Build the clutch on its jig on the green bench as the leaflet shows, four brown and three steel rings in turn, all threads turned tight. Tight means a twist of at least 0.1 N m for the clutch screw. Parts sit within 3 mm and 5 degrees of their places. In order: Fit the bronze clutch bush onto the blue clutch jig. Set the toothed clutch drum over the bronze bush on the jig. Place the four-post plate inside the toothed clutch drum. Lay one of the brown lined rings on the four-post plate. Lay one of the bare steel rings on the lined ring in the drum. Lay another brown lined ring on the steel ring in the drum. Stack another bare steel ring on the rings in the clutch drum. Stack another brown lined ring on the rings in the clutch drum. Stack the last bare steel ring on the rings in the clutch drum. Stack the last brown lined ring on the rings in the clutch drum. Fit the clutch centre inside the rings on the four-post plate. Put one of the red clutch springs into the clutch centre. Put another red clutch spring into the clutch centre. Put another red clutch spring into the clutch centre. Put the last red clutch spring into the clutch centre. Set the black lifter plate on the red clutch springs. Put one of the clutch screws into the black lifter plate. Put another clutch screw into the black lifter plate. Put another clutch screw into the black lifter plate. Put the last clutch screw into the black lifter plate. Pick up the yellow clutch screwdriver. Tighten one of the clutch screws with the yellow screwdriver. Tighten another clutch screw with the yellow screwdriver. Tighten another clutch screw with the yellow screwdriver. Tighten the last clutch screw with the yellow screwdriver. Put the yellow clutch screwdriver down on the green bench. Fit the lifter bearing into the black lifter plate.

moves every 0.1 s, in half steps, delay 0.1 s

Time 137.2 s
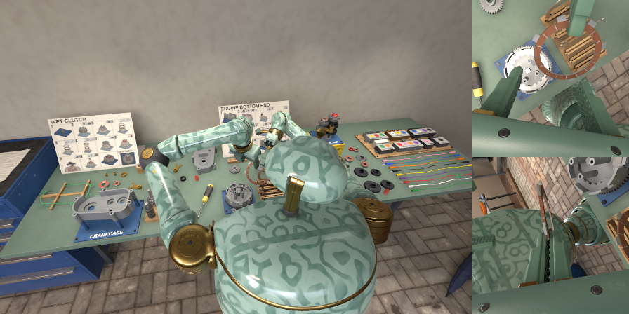C542 R528661419456551426519586547002e600653409 L517649409520594528582500442063e437615379

R485502506478514505500
R494500500490506502500
hold
hold
L506516505497488497500
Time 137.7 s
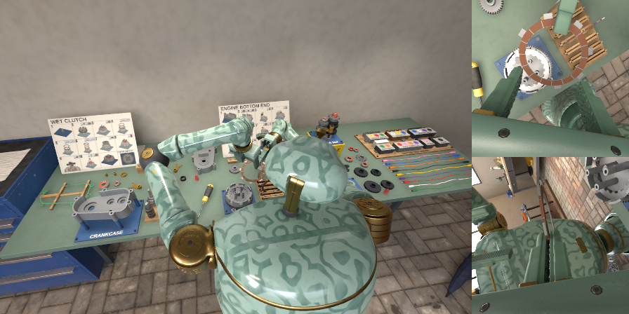C542 R525662421446534423520594527002e597659407 L517649409520594528582500442063e437616379

L511532512495476493500
L516544516493468489500
L517546517493466486500
L517546517493468489500
L516544516495472491500
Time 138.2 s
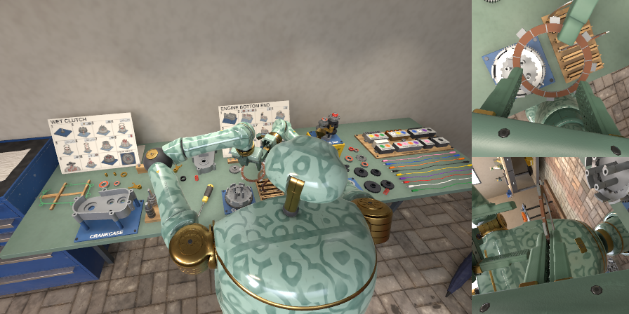C542 R525662421446534423520594527002e597659407 L519657412521594528591492460063e439619381

L511538512497482495500
L506528508
L503516505
L502504501501500498524
hold
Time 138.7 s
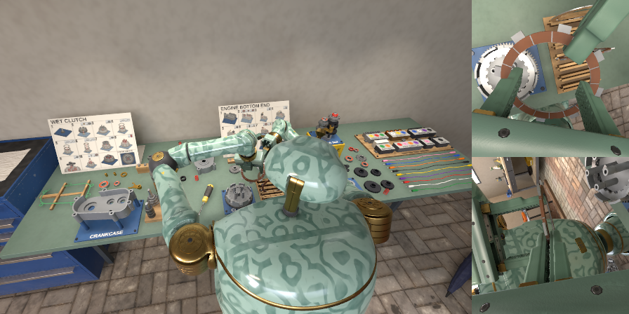C542 R525662421446534423520594527002e597659407 L522666415521594528595487473063e441624383

L500496497
hold
hold
hold
R500498500500500500514
